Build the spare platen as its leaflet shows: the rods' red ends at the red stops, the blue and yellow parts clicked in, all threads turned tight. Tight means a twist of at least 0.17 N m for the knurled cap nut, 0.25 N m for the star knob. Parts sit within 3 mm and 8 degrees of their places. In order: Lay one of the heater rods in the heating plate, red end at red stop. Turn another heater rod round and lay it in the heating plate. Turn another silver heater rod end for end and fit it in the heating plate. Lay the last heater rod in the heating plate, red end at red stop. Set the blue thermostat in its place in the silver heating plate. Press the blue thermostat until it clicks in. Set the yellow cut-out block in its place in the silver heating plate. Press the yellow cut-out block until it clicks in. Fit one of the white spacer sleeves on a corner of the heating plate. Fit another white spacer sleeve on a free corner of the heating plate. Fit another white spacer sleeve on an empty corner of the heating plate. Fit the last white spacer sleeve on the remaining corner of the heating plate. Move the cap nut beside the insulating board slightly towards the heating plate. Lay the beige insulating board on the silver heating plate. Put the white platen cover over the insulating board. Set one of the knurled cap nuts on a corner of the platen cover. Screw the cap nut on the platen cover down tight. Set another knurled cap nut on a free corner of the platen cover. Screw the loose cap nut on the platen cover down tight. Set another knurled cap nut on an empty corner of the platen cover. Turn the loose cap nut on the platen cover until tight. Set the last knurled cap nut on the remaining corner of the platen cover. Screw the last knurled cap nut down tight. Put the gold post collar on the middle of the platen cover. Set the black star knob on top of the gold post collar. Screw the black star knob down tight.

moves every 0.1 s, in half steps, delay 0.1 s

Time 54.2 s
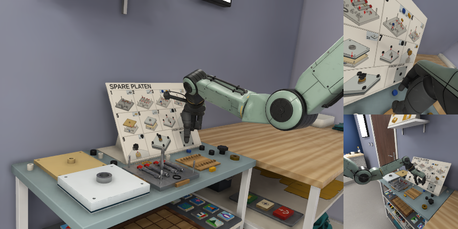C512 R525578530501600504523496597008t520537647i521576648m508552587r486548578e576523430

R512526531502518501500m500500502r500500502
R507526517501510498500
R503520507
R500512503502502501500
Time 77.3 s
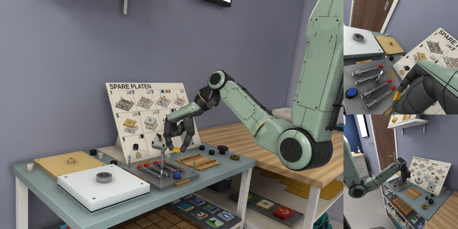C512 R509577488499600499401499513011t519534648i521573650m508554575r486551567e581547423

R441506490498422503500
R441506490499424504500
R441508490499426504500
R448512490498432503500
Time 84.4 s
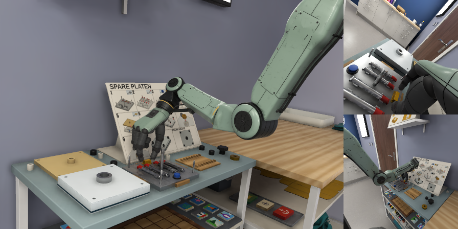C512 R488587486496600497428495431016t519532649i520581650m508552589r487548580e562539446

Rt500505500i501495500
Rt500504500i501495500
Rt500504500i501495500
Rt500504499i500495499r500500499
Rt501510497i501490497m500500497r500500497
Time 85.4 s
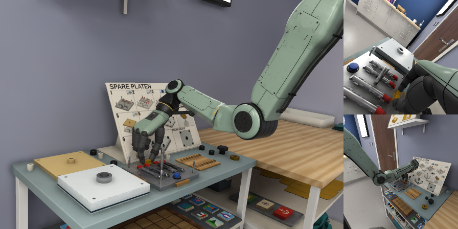C512 R488588486496600497428495431009t520537648i521576650m508553584r487548575e562540446

Rm500500496r500501497
Rm500500496r500501497
hold
Rm500500497r500501497
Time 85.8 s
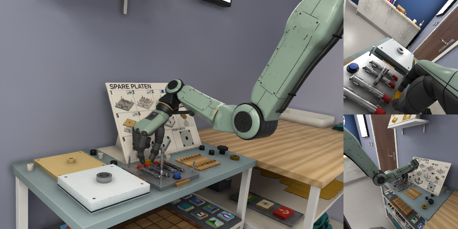C512 R488588486496600497428495431009t520536648i521576650m508553579r487549571e562540446

Rt501512497i502488497
R502496501t500504499i500496499m500500501r500500501
R502498501t500499500i500501500
hold
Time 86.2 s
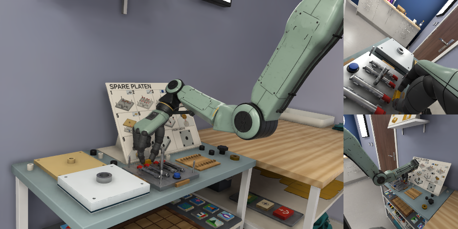C512 R488588486496600497428495431010t519536649i520577650m508552578r487550570e562539446

R500496500t500501500i500499500
R500484500t500501500
R497472498t500499500i500500499
R483464493502498501500t500498500m500500502r500499502
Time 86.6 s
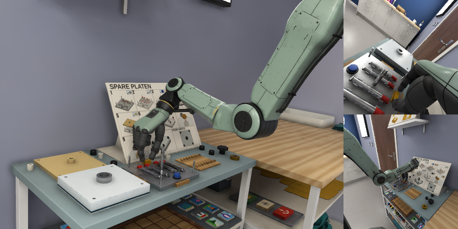C512 R488584486496600497428495431010t520536649i521577650m508553579r487550571e561539446

R463460486504500501500i500502500r500499505
R432468481510514497500m500500503r500499506
R405482478515534493500r500500506
R388504481519552491500m500500503r500500504
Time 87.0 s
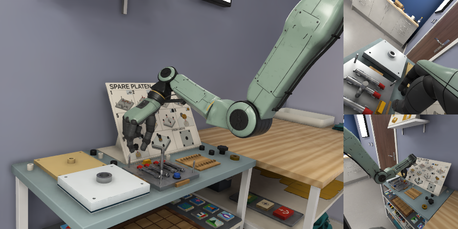C512 R474578482499600504420502439013t519534649i521579650m508552582r487548577e556538444

R383520487522562494500
R392526506526562502500m500500503
R409526528533556512500m500500503
R437522550536542521500
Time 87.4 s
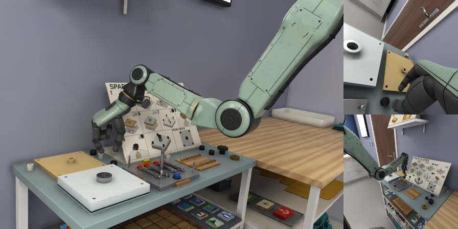C512 R451582485506597522402510482013t519534649i521579650m508552585r487548579e548537438

R463516565537526527500m500500503
R485512556528514523500
R496508536518506516500m500500503
R502506518
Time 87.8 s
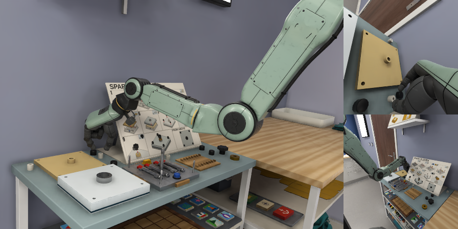C512 R445584497496591541400498496013t519534649i521579650m508552588r487549579e551539436

R503504507505500504500
hold
hold
R501516498
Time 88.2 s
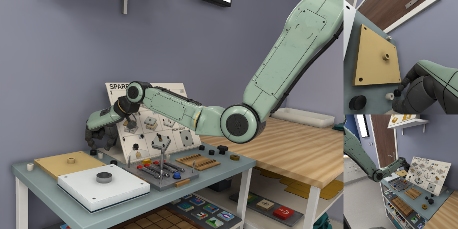C512 R445585498495590542400496496013t519534649i521579650m508552589r487548579e552539435

R501530498t500502500i500498500
R501534498t500505500i500495500
R500526500i500495500
R500516500t500504500i501494500
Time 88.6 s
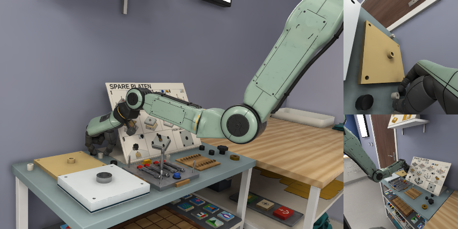C512 R445591498495590542400496496007t520538649i521575650m508552589r487549579e552539435

Rt500504500i501494500
Ri501494500
Rt501503499i500496499
R502504501t501509497i501491496m500500497r500500498
Rt502515495i502486494m500499496r500500496
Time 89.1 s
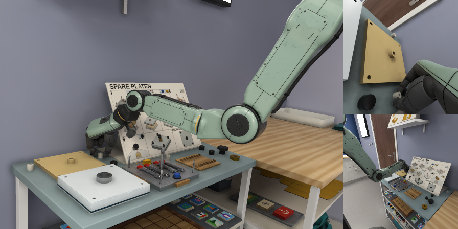C512 R445592498495590543400496496004t519538649i521572651m508552589r487548579e552539435

Rt502516495
Ri502486496m500500496r500500496
R500500500m500500496r500500497
R500490500m500500496r500500497
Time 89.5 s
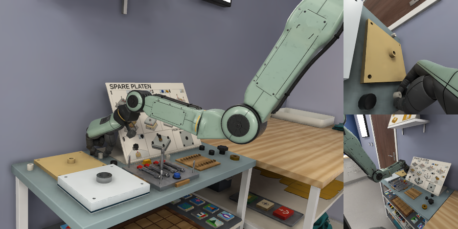C512 R445592498495590543400496496002t519540648i521571650m508552584r487549574e552539435

R501480496500502500500t502512497i502488496m500500496r500501497
R508470481498512499500t501507498i501492497m500500496r500501497
R516464464497526498500t501505499i501494498m500500496r500501497
R525458452498538496500t501506499i501493498m500501497r500501497
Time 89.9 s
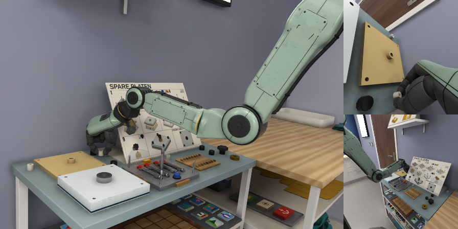C512 R447586494500591541400497506003t519540648i521572650m509552579r487550570e553541432

R534450443501546496500t501508498i501491497
R545448441501552496500t501511497i502489497m500502499r500501498
R560448444502558494500t501512496i502487496m500501499r500501499
R573460449504560495500t501514496i502486496
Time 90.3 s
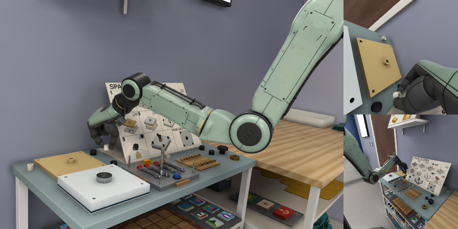C512 R456576482515591539407499537003t520540648i521572650m509553577r487551568e556543424

R580482457504556498500i502485495
R572504468503548500500
R545514478503534502500
R522516486502520504500
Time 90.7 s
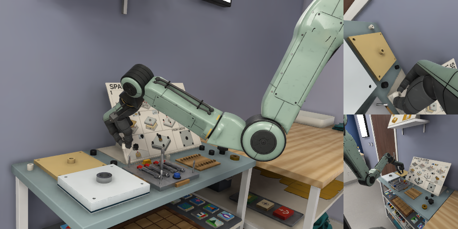C512 R472573474528590533428497569003t520541648i521572650m509554576r487551567e562545419

hold
Rt500511497i502487496
R500500500t500506498i501492497m500501499r500501500
Rt500505499i501493498
